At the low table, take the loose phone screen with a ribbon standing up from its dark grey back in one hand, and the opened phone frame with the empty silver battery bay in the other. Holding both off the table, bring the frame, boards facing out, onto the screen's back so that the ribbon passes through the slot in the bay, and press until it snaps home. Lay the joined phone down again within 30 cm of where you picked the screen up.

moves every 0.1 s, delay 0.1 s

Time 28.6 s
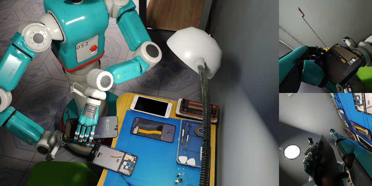C550 R459651344546411500588546503019t537569549i518595564m502601568r488596564l474580558e392638365 L454656345465592482503521598064t512508577i514432581m502435584r491436581l476419557e504637408

hold
hold
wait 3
R500499500 L500499501
hold
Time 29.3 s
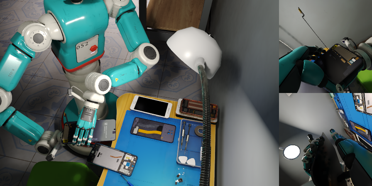C550 R459651344547412500588547503019t537569549i518595564m502601568r488596564l474580558e392638365 L454656345464591481503521598064t512508577i514432581m502435584r491436581l476419557e503638408

hold
hold
L500504502
L500508503499501499500
L500509503
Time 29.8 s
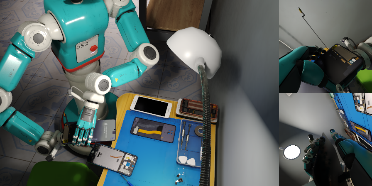C550 R459651344547412500588547504019t537569549i518595564m502601568r488596564l474580558e392638365 L453658345464592481503521598064t512508577i514432581m502435584r491436581l476419557e503639409

L500507502
L500506501
L500504501
L500502502499500500500
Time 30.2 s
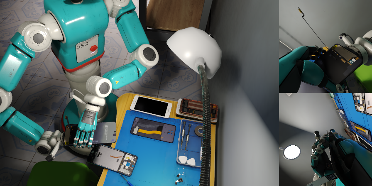C550 R459651344547412500588547504019t537569549i518595564m502601568r488596564l474580558e392638365 L454661345465592481504522597064t512508577i514432581m502435584r491436581l476419557e502640410

hold
hold
hold
Rt500499501l500501498 Lt500499500i501492497m500491499r499493499
Li501494497m500489498r499490497
